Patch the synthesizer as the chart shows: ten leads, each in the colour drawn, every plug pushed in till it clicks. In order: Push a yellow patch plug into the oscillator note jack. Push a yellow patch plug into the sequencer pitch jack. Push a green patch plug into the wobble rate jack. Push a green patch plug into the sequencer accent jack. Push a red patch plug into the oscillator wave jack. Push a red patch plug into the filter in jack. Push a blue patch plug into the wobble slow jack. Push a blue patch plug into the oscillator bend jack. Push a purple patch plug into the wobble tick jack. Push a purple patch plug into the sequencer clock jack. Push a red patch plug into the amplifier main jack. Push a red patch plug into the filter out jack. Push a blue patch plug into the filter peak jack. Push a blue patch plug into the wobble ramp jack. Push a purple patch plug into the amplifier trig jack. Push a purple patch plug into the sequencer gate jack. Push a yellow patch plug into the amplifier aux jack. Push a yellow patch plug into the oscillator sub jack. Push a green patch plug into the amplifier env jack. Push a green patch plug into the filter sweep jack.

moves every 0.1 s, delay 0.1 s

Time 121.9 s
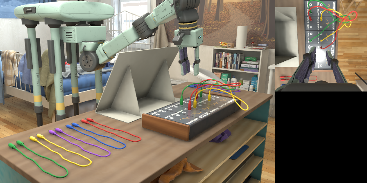C513 R547536495513598516575500434031e508497567

hold
R500495499495502503500
R501488501488505505487
R506480510482509507500e521498543
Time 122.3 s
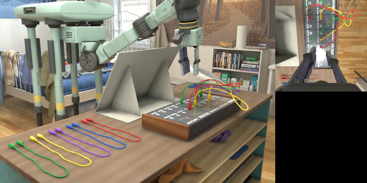C513 R547535495511599511574500433030e508497568

R511477522480514508500e528508555
R521484540487517505500
R528494555495519501500
R531500562500520498500
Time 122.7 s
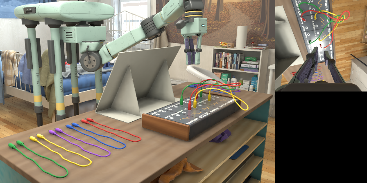C513 R553527506503599489559489420017e517499588

R530501562502519497500e508503548
R530501563503519497500e504502545
R531501564503519497500e501503544
R531501563502519497500e500506540
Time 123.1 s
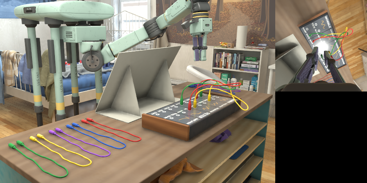C513 R566528532505599490535489407017e521500609

R531502564502520497500e499507538
R528503563502519498500e497508536
R526506564503519498500e496508536
R523509566503520498500e493506537
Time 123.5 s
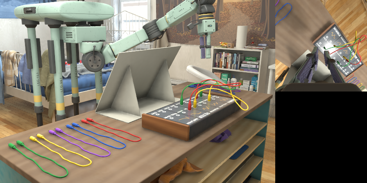C513 R578529558506599490508490401017e521503625

R520512567503520498500e491506538
R515516567503519499500e489509539
R510519564503519500500e490513537
R505523565503519500500e488516539
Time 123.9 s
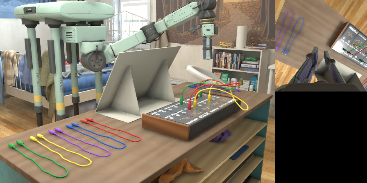C513 R585534585506600492480494402017e518506641

R502526565503519501500e486517538
R498529565504518501500e484517537
R496530564504518502500e484518534
R495531562504518502500e481513532
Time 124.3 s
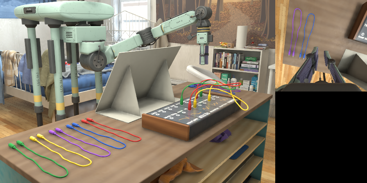C513 R586545611503600495455497411017e512513657

R495531559503517502500e479505528
R496536550503514502500e481508524
R497541538503510501500e487516520
R498538521502506501500e492519514
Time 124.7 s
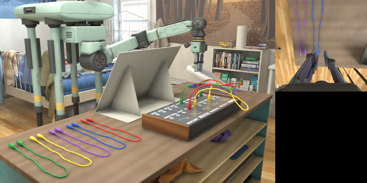C513 R584559634500600499437499422017e504518669

R499529508e495514508
R500516501
hold
hold
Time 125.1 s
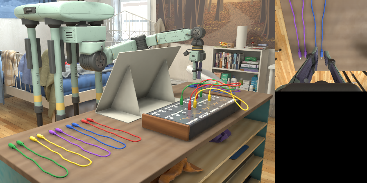C513 R584569637499600500434500425017e502524673

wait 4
R496506502
R493513504500500499500
R491519505
R492521504
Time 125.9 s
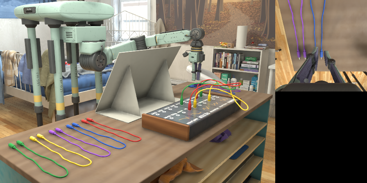C513 R582572638500600500434500425018e501525674

R495522502
R498520501
R499514501
R499508501499501500492
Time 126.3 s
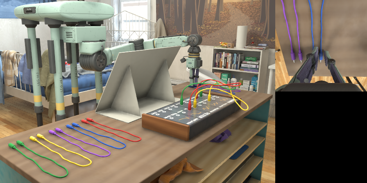C513 R580580639500600500434500425017e499530677

hold
R501501501500500500500
Re500494499
hold
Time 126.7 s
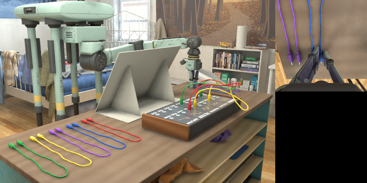C513 R580582639500600500434500425011e498531678

hold
R500498500
R500489500
R500478500500498500500
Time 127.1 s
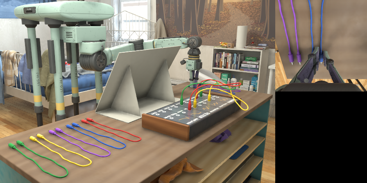C513 R580582639500600500434500425011e498530677

R500462500499492499500
R500449498499484498500e499474495
R502444490499474497500e502469490
R505448478499468497500e506469484
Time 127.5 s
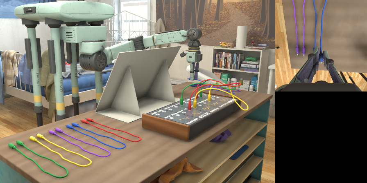C513 R580568639502600499443500418011e498523676

R510464459499467497500e515474476
R514479444500467497500
R516491434501467496500
R516496435501468496500
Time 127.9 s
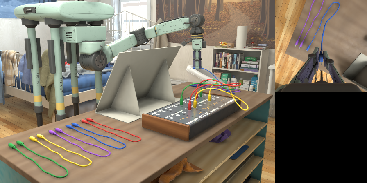C513 R584552624506600500485501401011e503513667

R516496435501469496500e526488456
R516495435501469496500e525487450
R516495433500469496500e524489445
R515495434500470496500e522494442
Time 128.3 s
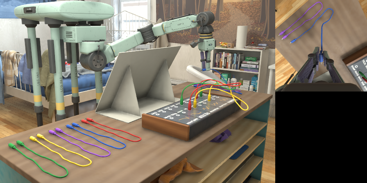C513 R590550598510599506530503405011e515508649

R514495437500471496500e519496439
R513496445501474496500
R511497457501479496500
R507498470500485497500
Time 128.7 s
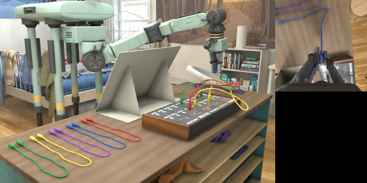C513 R596548572511599511565501424011e523506624

R504499485500492498500
hold
hold
hold
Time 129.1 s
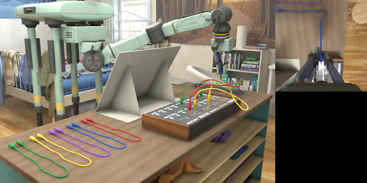C513 R598547564512598513575500434011e524507614

hold
hold
R500512498
R499527496
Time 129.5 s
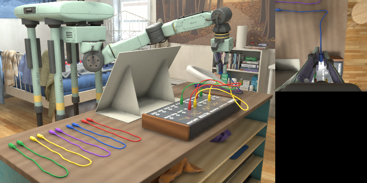C513 R598547564512598513575500434011e524507614

R498543494e506515508
R498550493e506518508
R497546494e506517506
R497534495
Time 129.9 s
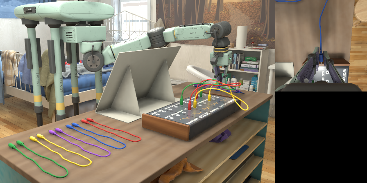C513 R597565562512598514575500434011e526513617

R497516495
R496506495
R496497495
R497494497
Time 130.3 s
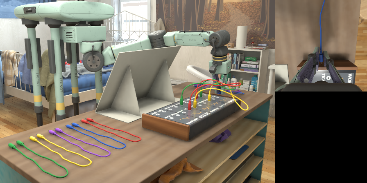C513 R596572560512598513575500434011e527516618

R497491496
R496491496
R496491495
R495491494
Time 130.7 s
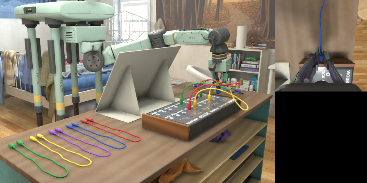C513 R595568559513598514575499434011e527515618

R494492493499500501500
R493493492
R494496493
R494498493
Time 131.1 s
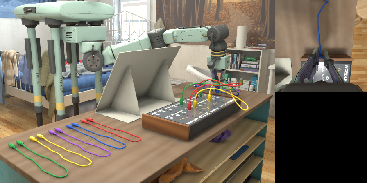C513 R592566556512598513575500434011e527514617

R496499496
hold
hold
R500500500500500500494
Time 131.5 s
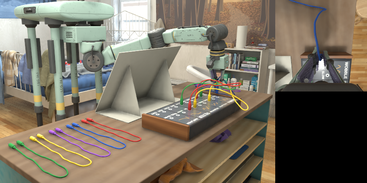C513 R591565555512598513575500434011e527514616

R500499500500500500494
R500499500500500500494
hold
hold
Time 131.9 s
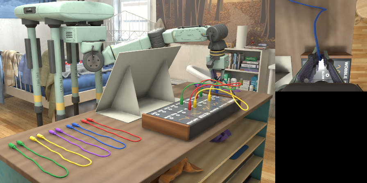C513 R591565555512598513575500434011e526514616

hold
R500495500
R501486500e497491496
R501472501e495485494
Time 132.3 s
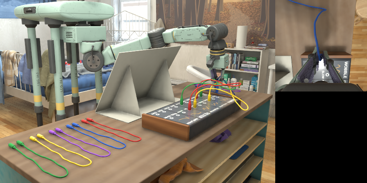C513 R591564555512598513575499434010e526513616

R500458501e494481490
R497450494e493480483
R492448483e492480473
R486460471e493485468
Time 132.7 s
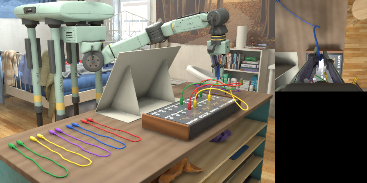C513 R591547553512599512575499434010e524506612

R481478460e495491466
R481494459e497497470
R485500467
R491500480
